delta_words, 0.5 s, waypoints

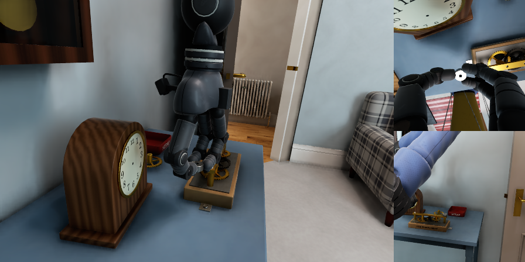R 11 199 375, 0 100 0, 50 0 87, 10, tips 0 -18 158, 15 14 160, -15 15 159. Base. Camera 299, 2 32 95, 100 -7 0

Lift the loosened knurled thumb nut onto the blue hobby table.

R left 10 down 36 near 15 cw 56 close 10t500506497i500495498m500495498 B500500500
